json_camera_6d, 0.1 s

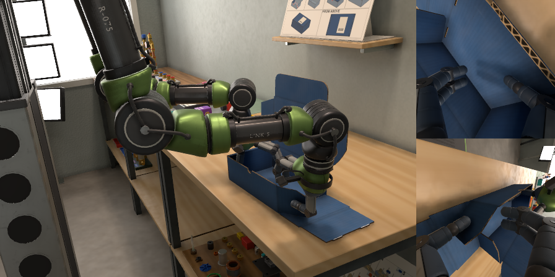R 187 128 928, -28 44 86, -36 -87 33, 48, tips 0 -33 130, 12 32 131, -12 32 130. L 164 96 1105, 56 83 9, -74 44 51, 61, tips 0 40 139, 12 -39 140, -12 -38 140. Base. Camera 1301, -9 -94 -33
{"right": {"position": [0.187, 0.128, 0.928], "rotation": [-0.890, 0.216, -0.402, -0.359, -0.874, 0.327], "gripper": 0.048, "thumb": [0.000, -0.033, 0.130], "index": [0.012, 0.032, 0.131], "middle": [-0.012, 0.032, 0.130]}, "left": {"position": [0.164, 0.096, 1.105], "rotation": [-0.384, 0.351, -0.854, -0.738, 0.439, 0.513], "gripper": 0.061, "thumb": [0.000, 0.040, 0.139], "index": [0.012, -0.039, 0.140], "middle": [-0.012, -0.038, 0.140]}, "base": [0.000, 0.000, 0.000]}

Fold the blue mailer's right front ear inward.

{"right": {"position": [0.203, 0.129, 0.962], "rotation": [-0.890, 0.222, -0.399, -0.390, -0.825, 0.409], "gripper": 0.048, "thumb": [0.000, -0.034, 0.129], "index": [0.012, 0.032, 0.130], "middle": [-0.012, 0.032, 0.130]}, "left": {"position": [0.164, 0.108, 1.109], "rotation": [-0.380, 0.349, -0.857, -0.730, 0.456, 0.510], "gripper": 0.083, "thumb": [0.000, 0.061, 0.140], "index": [0.012, -0.039, 0.140], "middle": [-0.012, -0.039, 0.140]}, "base": [0.000, 0.000, 0.000]}
